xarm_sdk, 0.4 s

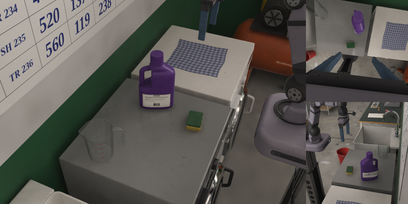R 433 -150 440, 2 0 -100, -2 -100 0, 124. Camera 162 958 1053, 31 -69 -66, -91 -41 1
arm.set_servo_cartesian([432.9, -150.3, 439.7, -180.0, -0.9, -0.9])
arm.set_gripper_position(826)

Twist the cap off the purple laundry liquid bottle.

arm.set_servo_cartesian([505.5, -141.7, 399.5, -180.3, -4.1, -5.6])
arm.set_gripper_position(773)
